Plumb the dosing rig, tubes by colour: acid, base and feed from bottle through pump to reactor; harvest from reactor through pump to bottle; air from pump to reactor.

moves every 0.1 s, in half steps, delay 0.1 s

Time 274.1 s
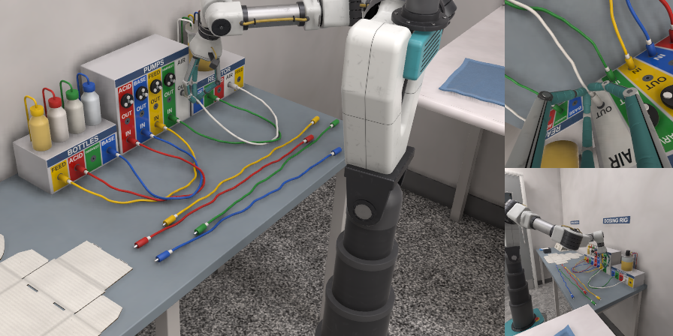C533 R470728684479596516405476518004t500492701i513496699m497497698e576654661

R479494501t500540480i455485476m538482476
R477492501t500541479i453484475m540482475
R478492505m540482475
R479490507
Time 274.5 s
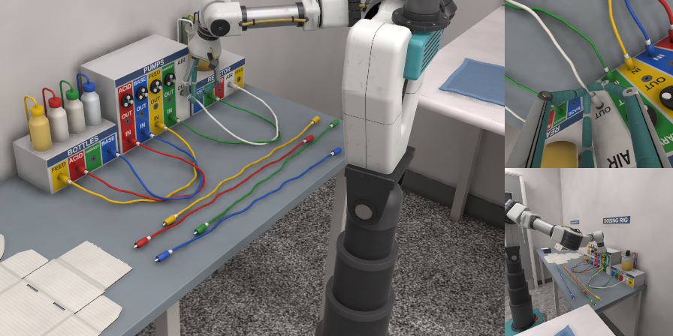C533 R470729684479596516405476519005t500492701i512495698m498496698e575655661

R480490509
hold
hold
hold
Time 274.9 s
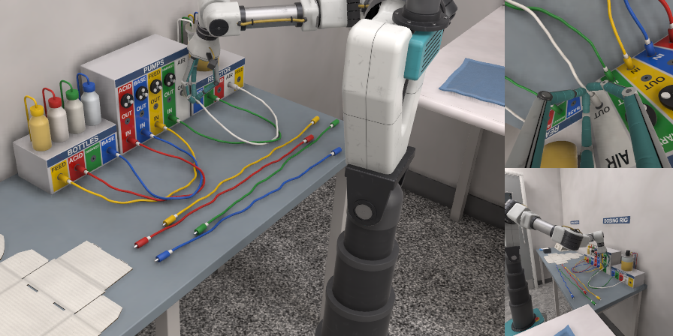C533 R469729684480597516405477519006t500491701i512494698m498495698e575655661

R482488508
R482484510
R480484511
hold
hold
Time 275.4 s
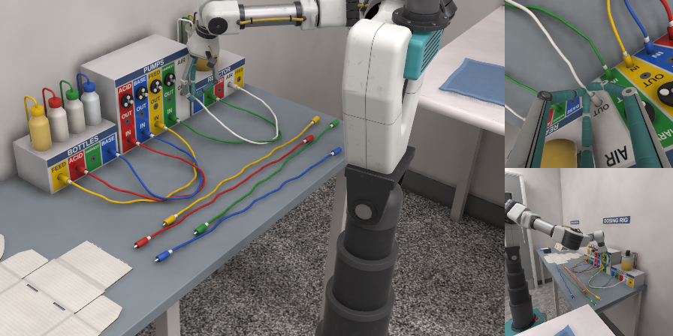C533 R469728685479596516405477519005t500491701i512494698m498496698e574654661

R494492500t500539482i457488479m536485479
R501496496t500532486i465493485m528489485
R504498492t500527489i471496489m523492489
R506498492t500524491i475498492m519494492
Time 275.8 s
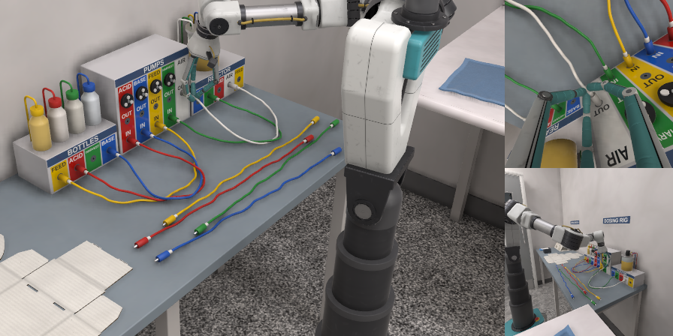C533 R470728685478596517405475518003t500492701i512495698m497498698e576654661

R504498492t500521492i477499493m517495493
Rt500518493i480500494m515495494
R501496496t500516494i481500495m514495495
Rt500515494i482500495m513495495
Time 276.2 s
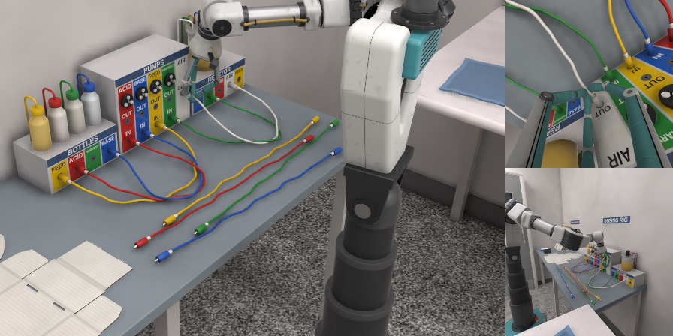C533 R470728684478596517405475518002t500494701i512497699m496500699e577654661

Rt500514495i483501496m512496496
Ri484501497
Rt500511495i486502497m510497496
R499498498t500501497i494506499m501502499
Rt500489498i502511500m491508500
Rt500485499i505512500m487510500
Rt500486500i506511500m486511501
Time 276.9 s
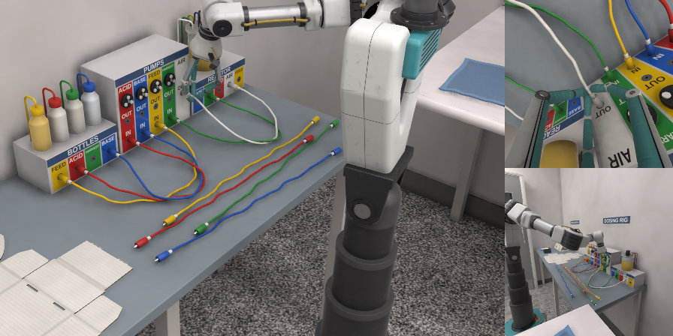C533 R470728684478596517405475518016t500485699i514507699m488504699e577654661

Rt500494500i505504500m490509501
Rt500499500i501501500m498502500
Rt500501500
Rm501500500
Rm501500501
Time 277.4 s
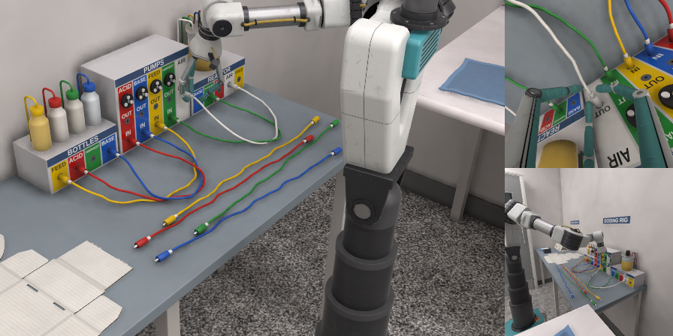C533 R470728684478596517405475518029t500479699i518511699m482511699e577654661

R505490496
R508480493
R528466489497502499500
R553456483497504497500
R586464478494508494500
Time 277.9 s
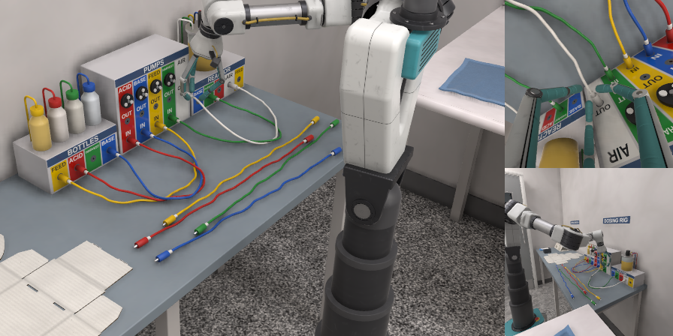C533 R472725683478596517405475519029t500479699i518511699m482511700e581652662

R612484476491512490500
R627508475488514489500
R633524475486514490500e599448506
R634534473486514490500
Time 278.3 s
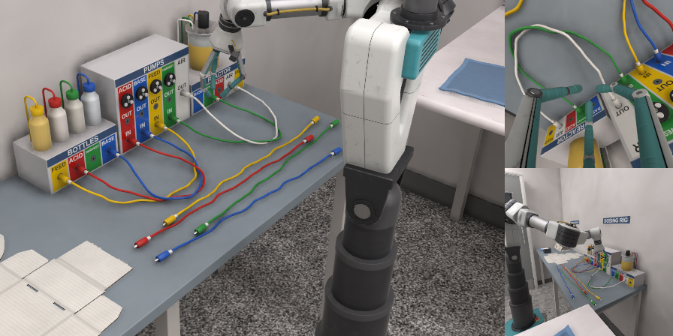C533 R493724679484598512406481527029t500479699i518511699m482511700e596645664

R636540472487516487500
R636540472487516487500
R634540473487516487500
R634540473487514487500
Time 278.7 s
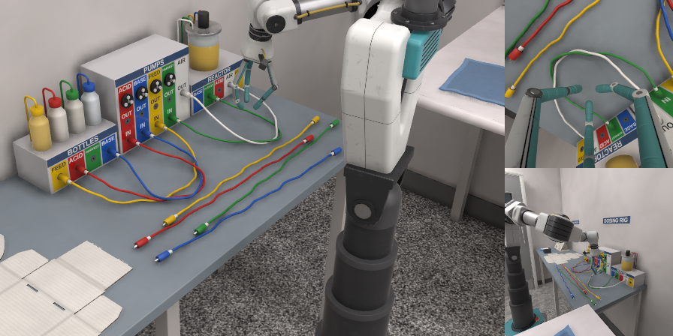C533 R513730675491599507407489535029t500479699i518511699m482511700e611636663

R632540474489514487500
R619536478490512489500
R593526482493510492500
R563516488496508493500
